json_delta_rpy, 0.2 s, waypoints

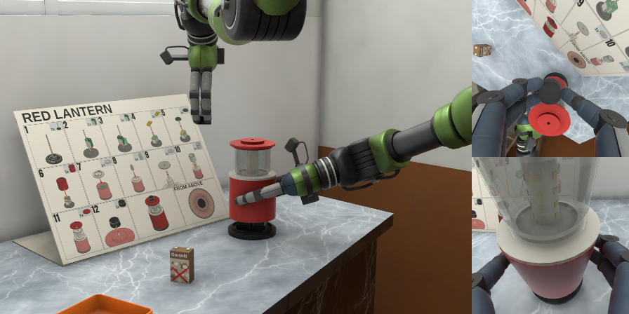R 567 -144 744, 90 19 -39, 21 -98 -1, 88, tips 0 -52 145, 12 53 147, -12 52 147. L 652 -77 905, -8 9 -99, 67 -74 -12, 22, tips 0 21 145, 12 -18 146, -12 -19 146. Base. Camera -336 787 1095, 70 -68 -21, -69 -72 0

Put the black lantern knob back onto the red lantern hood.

{"right": {"position": {"x": 0.1, "y": 0.1, "z": -5.9}, "grip": 0.58, "thumb": {"thumb_x": 0.0, "thumb_y": 33.7, "thumb_z": -3.9}, "index": {"index_x": 0.0, "index_y": -28.8, "index_z": -1.5}, "middle": {"middle_x": 0.0, "middle_y": -28.8, "middle_z": -1.4}}, "left": {"position": {"x": 0.0, "y": 0.0, "z": 0.1}, "grip": 0.06, "thumb": {"thumb_x": 0.0, "thumb_y": -14.6, "thumb_z": -5.0}, "index": {"index_x": 0.0, "index_y": 13.0, "index_z": -5.0}, "middle": {"middle_x": 0.0, "middle_y": 12.6, "middle_z": -4.5}}, "base": {"forward": 0.1, "left": -0.2, "turn_left": 0.0}}
